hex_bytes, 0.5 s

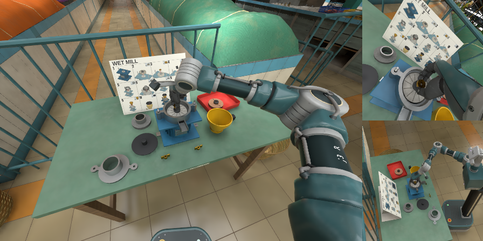R -24 390 451, 0 100 0, -30 0 95, 19, tips 15 28 125, 24 61 126, 6 63 126, -10 43 56, -22 42 51. Base. Head -3 47. Camera 569, 0 74 67, 100 0 0

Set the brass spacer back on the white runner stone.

8057FC894800800800F5B800800800800800800800800800800800800800800800800800800800800
